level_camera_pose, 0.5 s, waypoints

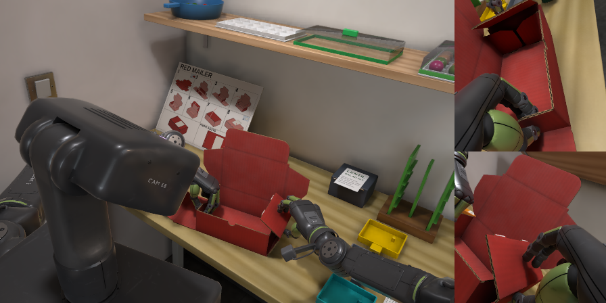R 189 626 738, -23 74 63, -15 -66 73, 42, tips 15 18 125, 24 75 125, 6 75 125, -10 40 66, -21 39 59. L -30 679 822, -2 99 -15, -99 0 13, 0, tips 13 -40 123, 23 -49 124, 7 -53 125, -10 -43 56, -22 -42 50. Base. Camera 715, 3 50 87, 100 -6 0
R547657434477574563485434573042t500500500i500500500m500500500r500500500l500500500 L492670455498599485401500513000t500500500i500500500m500500500r500500500l500500500 B500500500

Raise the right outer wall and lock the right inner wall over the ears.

R544657436471580553462439570041t500501499i500500501 L492673455496598482401498513000t509461476i496517490m497520488r500501501l500500501
